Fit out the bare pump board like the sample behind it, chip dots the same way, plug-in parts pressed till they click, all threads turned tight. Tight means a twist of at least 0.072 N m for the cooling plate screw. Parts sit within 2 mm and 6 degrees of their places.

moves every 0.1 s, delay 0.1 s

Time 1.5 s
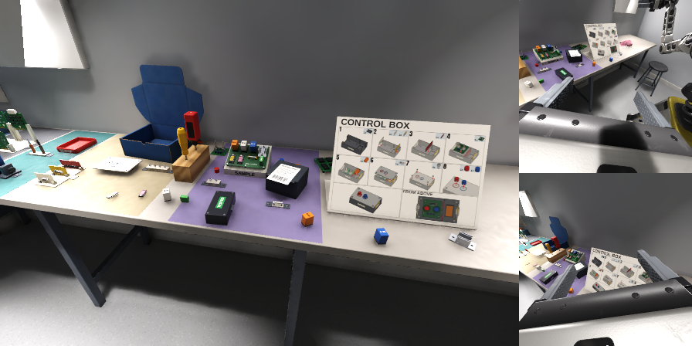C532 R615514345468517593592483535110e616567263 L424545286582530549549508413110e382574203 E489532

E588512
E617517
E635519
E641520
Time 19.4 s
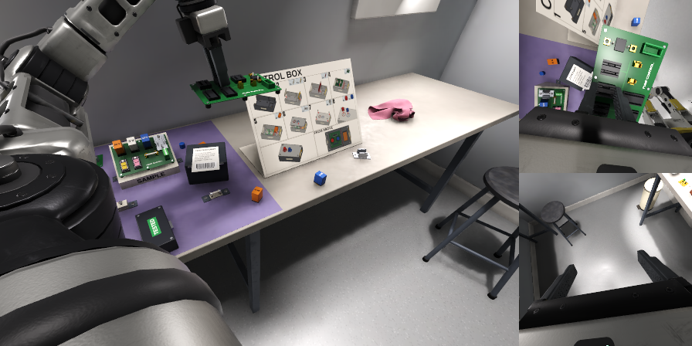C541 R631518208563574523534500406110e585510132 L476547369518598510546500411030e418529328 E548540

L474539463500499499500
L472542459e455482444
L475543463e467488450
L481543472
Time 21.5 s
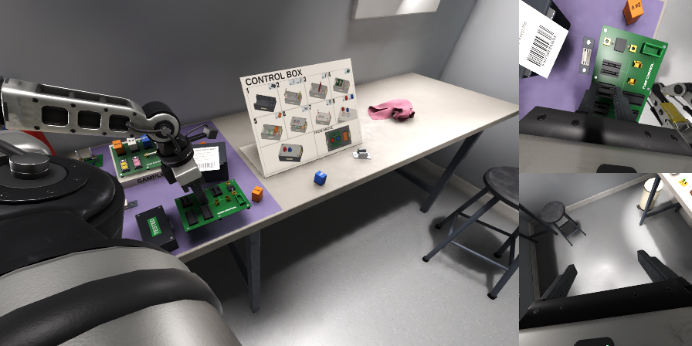C541 R631518208563574523534500406110e585510132 L463608351518598510547500412030e401522307 E548540

L499523501
L500517501
L500511501
L500508500
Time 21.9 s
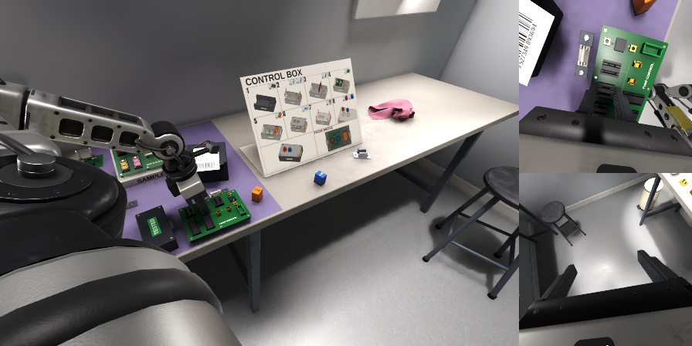C541 R631518208563574523534500406110e585510132 L463616351518598510547500412030e403523311 E548540

L500507499
hold
L500501500
hold
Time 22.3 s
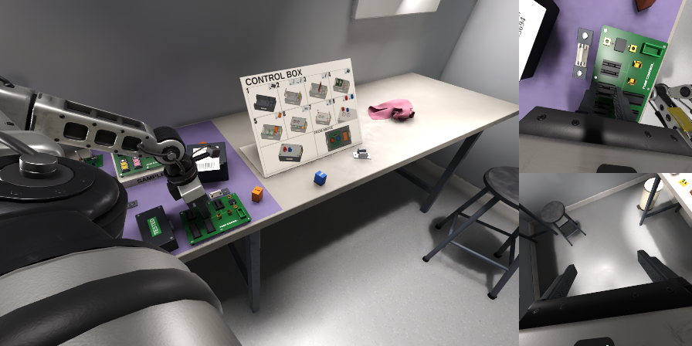C541 R631518208563574523534500406110e585510132 L463617351518598510547500412030e403524312 E548540

hold
L500500500500500500510
hold
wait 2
L500495500
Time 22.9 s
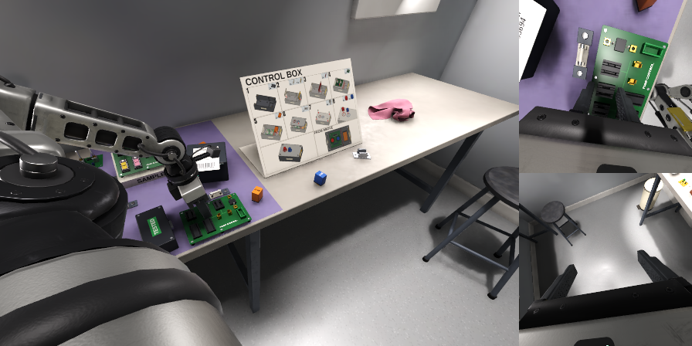C541 R631518208563574523534500406110e585510132 L463617351518598510547500412040e403524312 E548540

L500487500
L499478503500500500474
L497472507e492498488
L497474512502500496500
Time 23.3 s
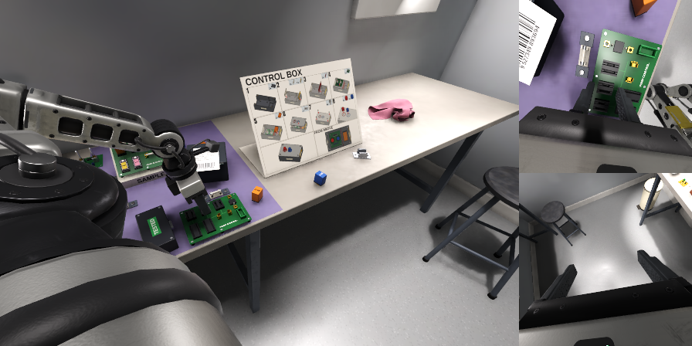C541 R631518208563574523534500406110e585510132 L463611352518598510547500412016e401522308 E548540

L499480520505500490500
L500486524507500487500
L500490523507500487500
L500494516505500491500
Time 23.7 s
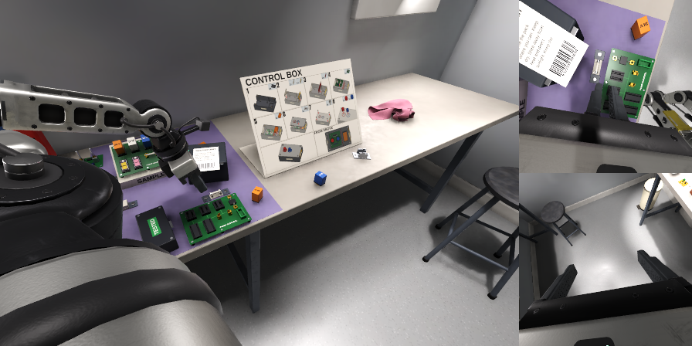C541 R631518208563574523534500406110e585510132 L462603360532593517547500412014e398523303 E548540

L500497508
hold
hold
hold
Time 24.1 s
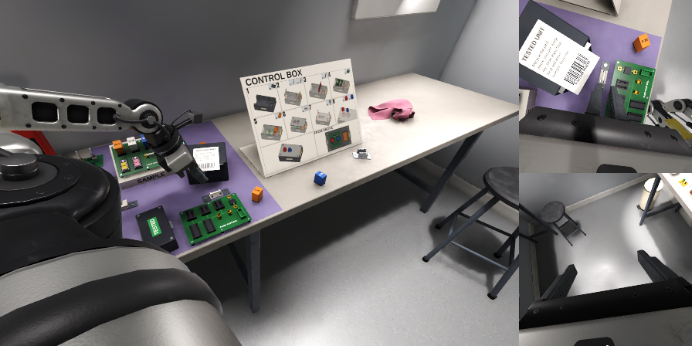C541 R631518208563574523534500406110e585510132 L462601364537591520547500412014e398523303 E548540

L503507501
L507514504
L511521508500499500500
L512525509
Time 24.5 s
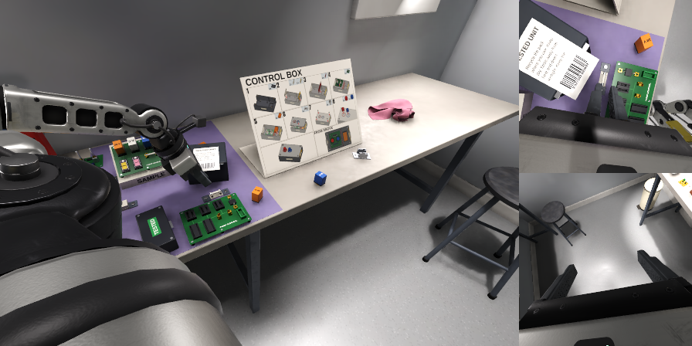C541 R631518208563574523534500406110e585510132 L465607365537591520548500412014e400524308 E548540

L510524508500499500500
L508520505
L504516502
L501512501
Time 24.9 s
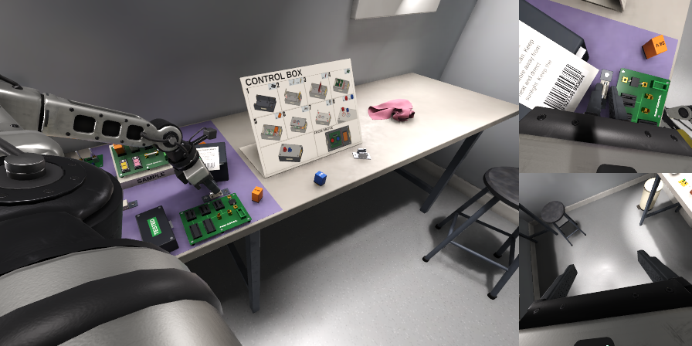C541 R631518208563574523534500406110e585510132 L468617368537591520548500413014e405527314 E548540

L500506500
L500502500
hold
hold
L500500500500500500486
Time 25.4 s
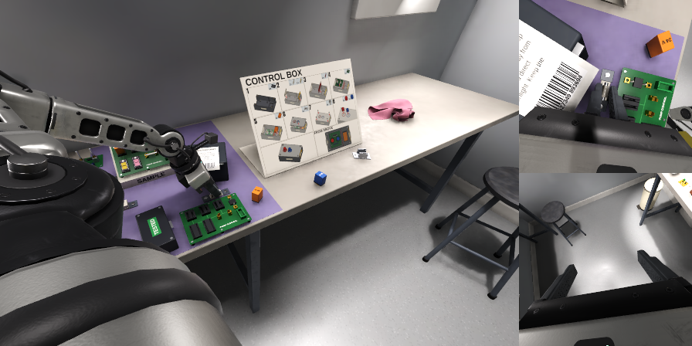C541 R631518208563574523534500406110e585510132 L468618368537591520548500413014e405527315 E548540

hold
hold
hold
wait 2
L500493500
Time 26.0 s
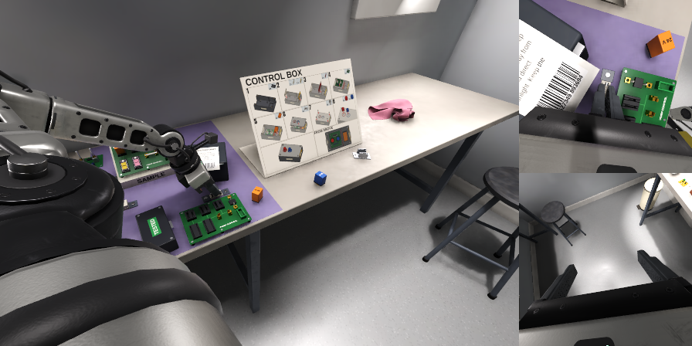C541 R631518208563574523534500406110e585510132 L468618368537591520548500413005e405527315 E548540

L500484500
L501471499e490499487
L502463495e488497483
L506471484501500502500
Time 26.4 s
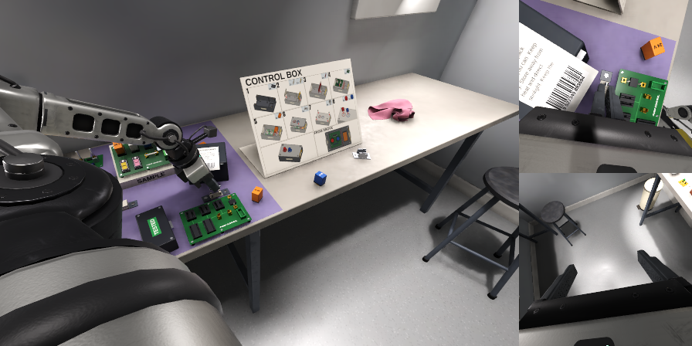C541 R631518208563574523534500406110e585511132 L469609367537591520549500413005e402526310 E548540

L511484471501500504500
L517493461500501502500
L518498458499501498500
L514500468499501496500
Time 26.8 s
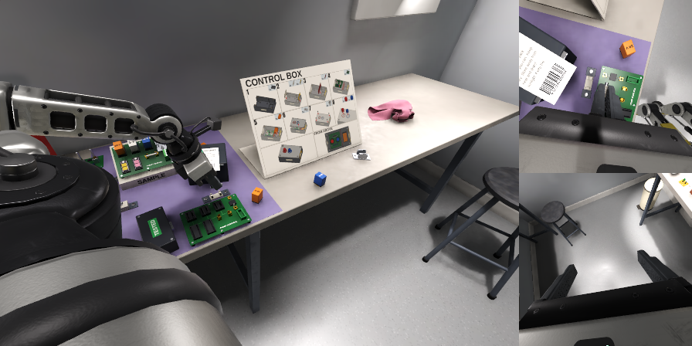C541 R631519208563574523534500406110e585511132 L475603352535591521548502412005e399524306 E548540

L508500482
L504501493
L501501498
hold
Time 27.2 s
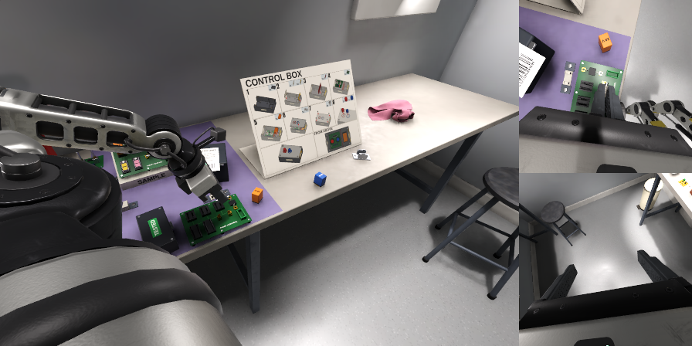C541 R631519208563574523534500406110e585511132 L477603347537591520547500412005e399523305 E548540

hold
L499506500
L499514500
L500522500e504506508
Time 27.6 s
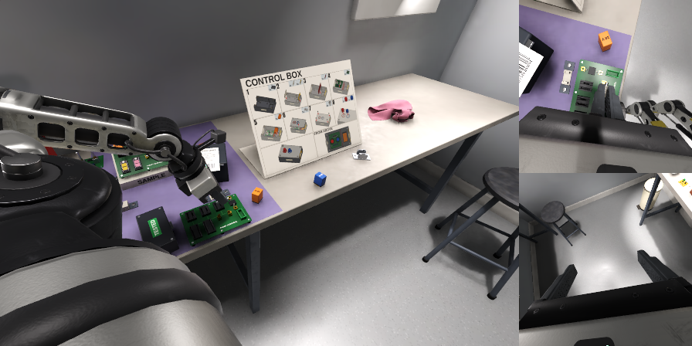C541 R631519208563574523534500406110e585511132 L477606347537591520547500412005e400523306 E548540

L500525501
L500521501
L500515500
L500511499
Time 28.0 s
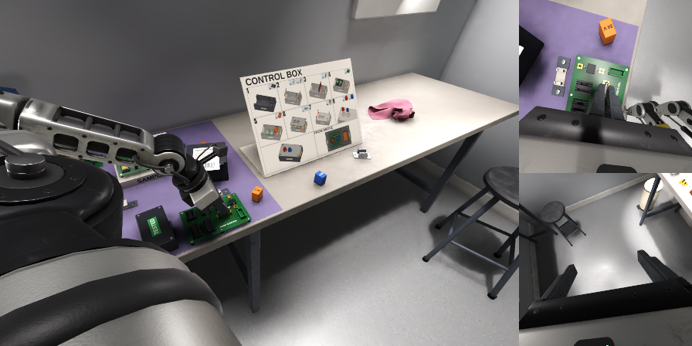C541 R631518208563574523534500406110e585510132 L477614347537591520547500412005e402525310 E548540

L500507500
L500504500
hold
hold
L499506499
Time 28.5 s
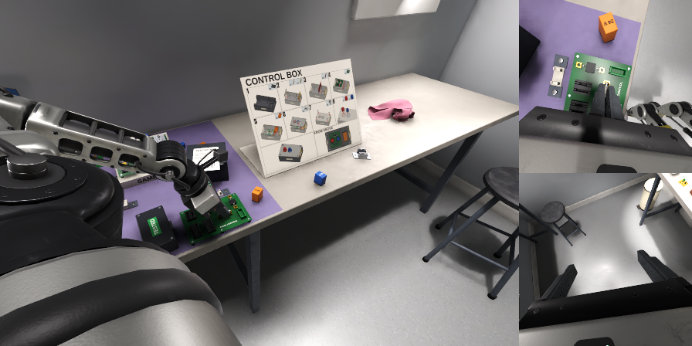C540 R631518208563574523534500406110e585510133 L477615347537590520547500412005e402525311 E548540

L499510498
L498514498
L498516497
L498516497
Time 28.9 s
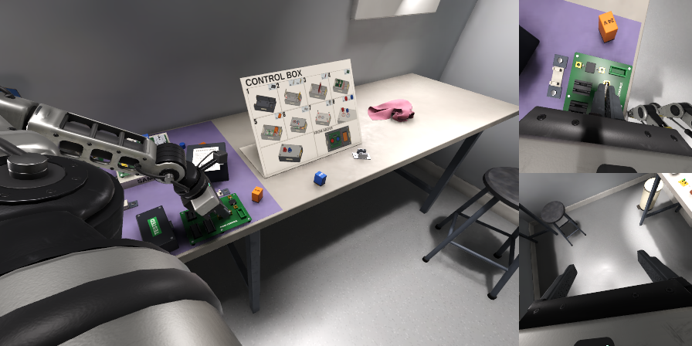C540 R631518208563574523534500406110e585510133 L477616348539589522547501412005e403525312 E548540

L498516497497501502500
hold
hold
L498509498
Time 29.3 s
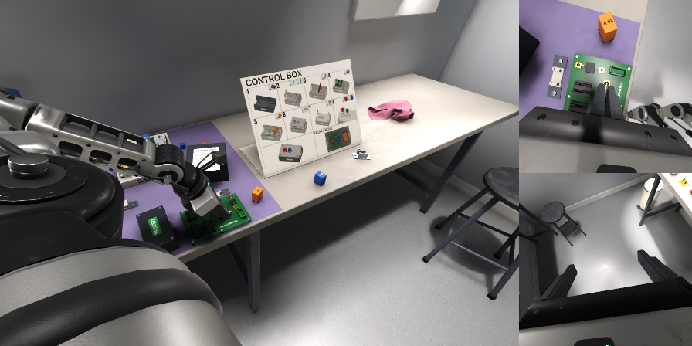C540 R631518208563574523534500406110e585511133 L477616348539589522547501412005e403525312 E548540

L499503499
L500501500
L500501500499500502510
L500501500499499501509
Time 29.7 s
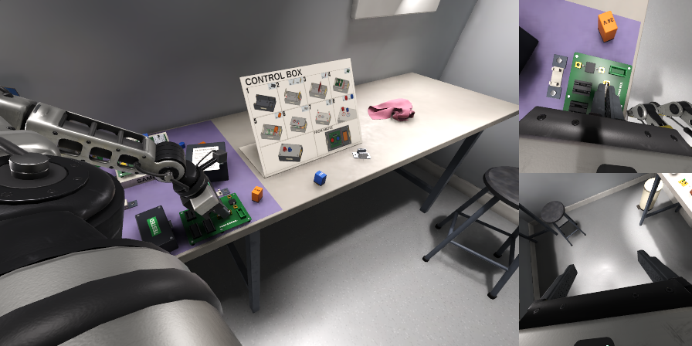C541 R631518208563574523534500406110e585510132 L477616347538590520547500411010e403525311 E548540

L500500500
L500494500500500500500
L500487500
L500475500
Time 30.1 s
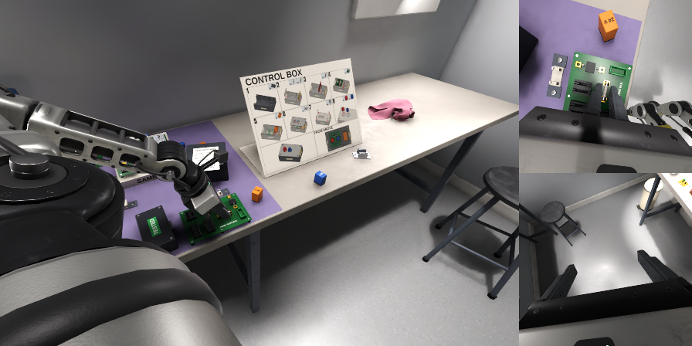C541 R631518208563574523534500406110e585510132 L477615347537591520547500412014e402524310 E548540

L500463501499499500500e489495482
L500456502497493500500
L500455504494487501500
L499455508490478502500
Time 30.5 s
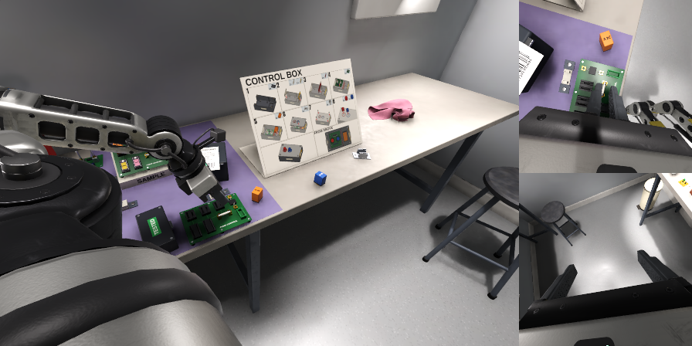C541 R631518208563574523534500406110e585510133 L477598348536591520553497415014e398523304 E548540

L500455511488470502500
L500456512488466502500
L500456512489465502500
L500455512490464502500e514507522
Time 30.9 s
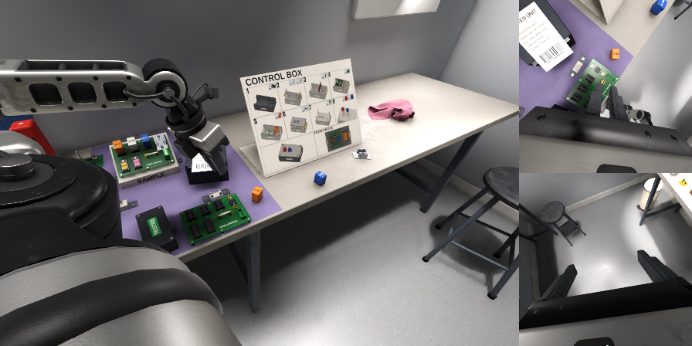C541 R631518208563574523534500406110e585510132 L477579352525595517585487448014e401524308 E548540

L499458511491466502500
L499474507495479502500
L500492502498493501500e504493504
Le499487497
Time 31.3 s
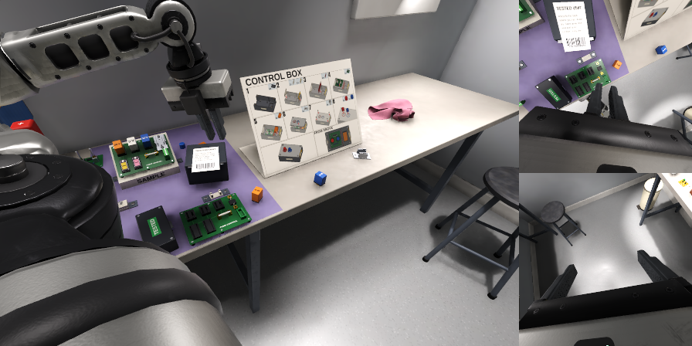C541 R631518208563574523534500406110e585510132 L477564356516597515598486486014e405524314 E548540

Le499486496
Le500484496
Le499484495
Le500484495
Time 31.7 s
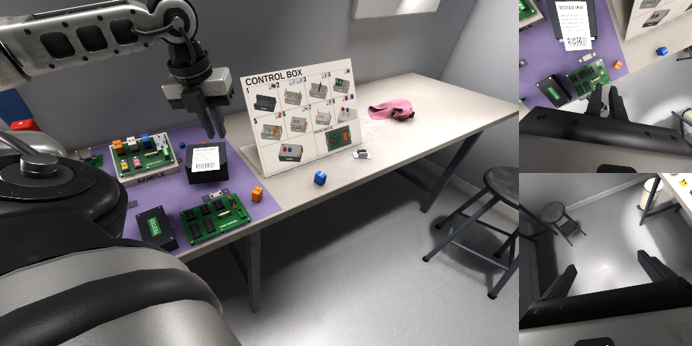C541 R631518208563574523534500406110e585510132 L477564356516598515598486486014e405518313 E548540

Le501482495
Le502481495
Le503479494
L500496501499496500534e504479495
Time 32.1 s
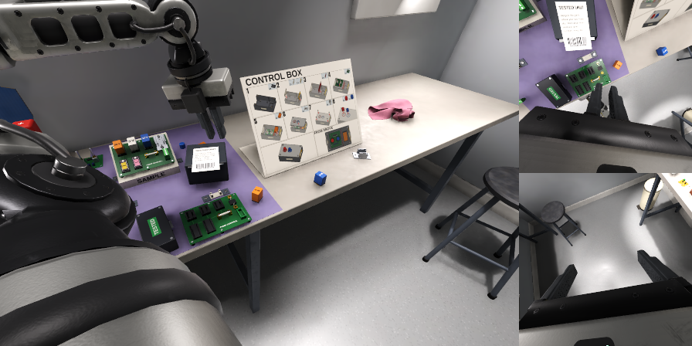C541 R631518208563574523534500406110e585510132 L477564356516598515598486486014e406509311 E548540

L500479505497483500500e507486502
L500463510495470501500e511492510
L500457512494465501500
L500461512494464501500
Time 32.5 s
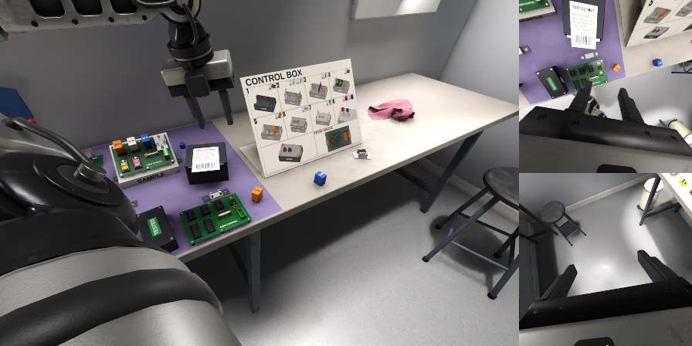C541 R631518208563574523534500406110e585510132 L477551359510599514596487523048e410504314 E548540

L500474511494463501500
L500487511495463502500
L500495511496463503500
L500499512497463503500
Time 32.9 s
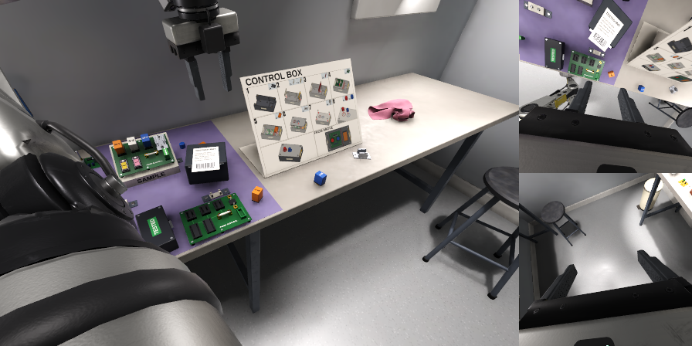C541 R631518208563574523534500406110e585510132 L477543364500600509569494572048e419495316 E548540

L500500511497463504500
L500500511497463505500
L500500511498464506500
L499500510499464507500
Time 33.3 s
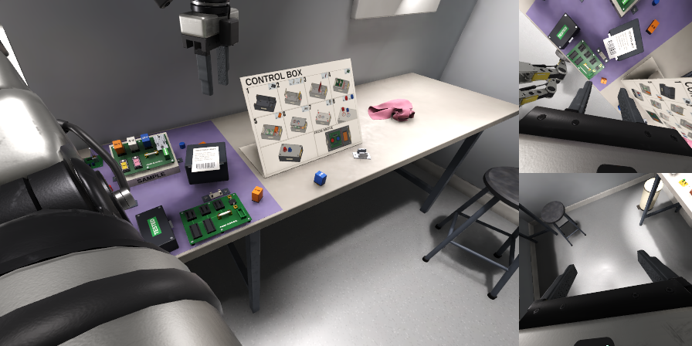C541 R631518208563574523534500406110e585510132 L477543368491600502528500596048e430486318 E548540

L499500509500467508500
L499500508500472507500
L500500505501482504500
L500500503501491502500
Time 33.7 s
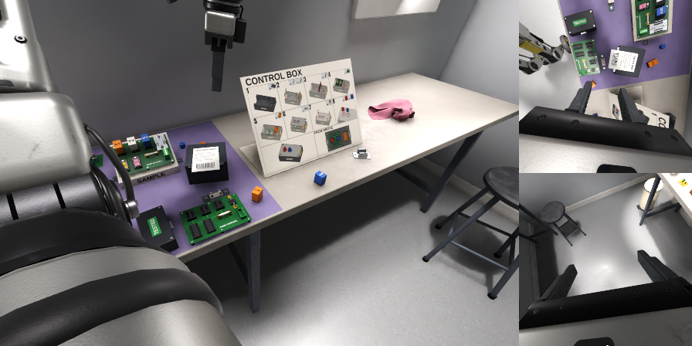C541 R631518208563574523534500406110e585510132 L476543372481598495482501598048e440482320 E548540

hold
L500500500500499501500
L500500500
hold
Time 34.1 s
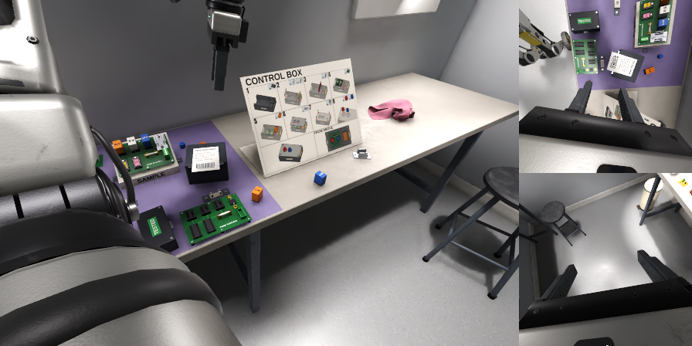C541 R631518208563574523534500406110e585510132 L476543373480598495477500597048e442482320 E548540

B502500499
B508500493
B520500484
B533499473
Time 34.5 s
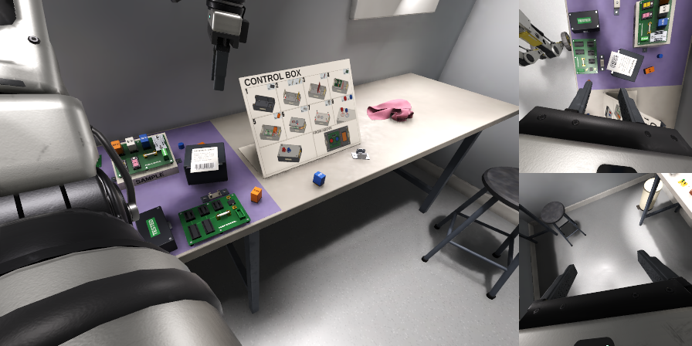C540 R631517208563574523534500406110e586510133 L477543373480598495477500597048e444482322 E548540

L503501502 B545498463
R502501500 B554498455
B560498450
L501500500 B563497448
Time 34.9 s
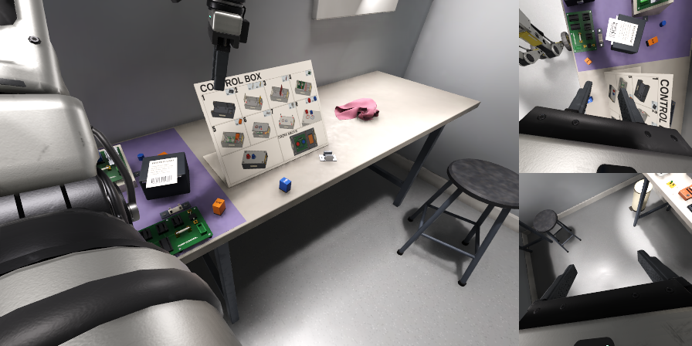C540 R631517208563574523534500406110e586511133 L477543373480598495477500597048e447482324 E548540

L501500500 B562497448
B558497451
B551498457
B541498465
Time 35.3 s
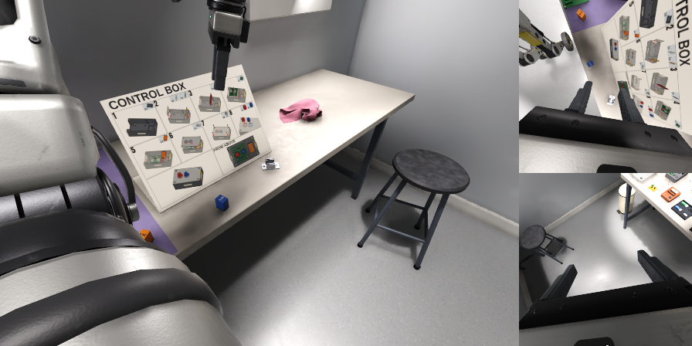C541 R631518208563574523534500406110e585511132 L477543373479598495477500597048e442482320 E548540

B530499474
L498499499 B517500485
R498499500 L497499499
R498499500
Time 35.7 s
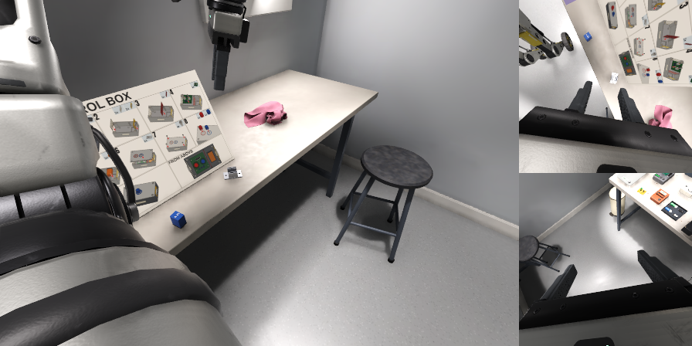C541 R631518208563574523534500406110e585510132 L476543373479598495477500597048e441481320 E548540

hold
hold
hold
hold
